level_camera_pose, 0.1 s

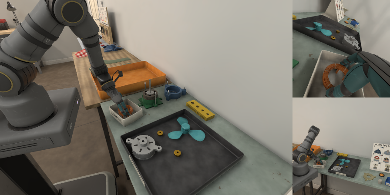R -113 427 555, 34 93 12, 33 0 -95, 65, tips 12 2 105, 17 81 107, 4 79 106. Camera 467, -2 55 83, 100 3 0
R472607389534593512533500405065t500500500i500500500m500500500

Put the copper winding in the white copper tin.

R472607389534593512533500405067t500499501i500501500m500501500
